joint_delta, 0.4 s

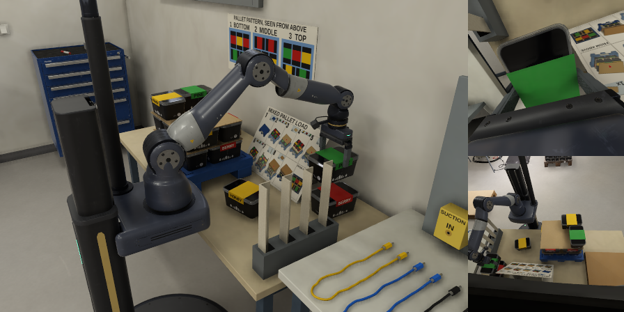R joints 8 57 50 0 72 -9, 659 -84 228, 0 0 -100, -2 100 0, 109. Torso joints 524. Base. Camera -241 -1004 841, 42 79 -44, 88 -48 -2

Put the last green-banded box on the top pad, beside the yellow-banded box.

R466334662499504414483 B500500500
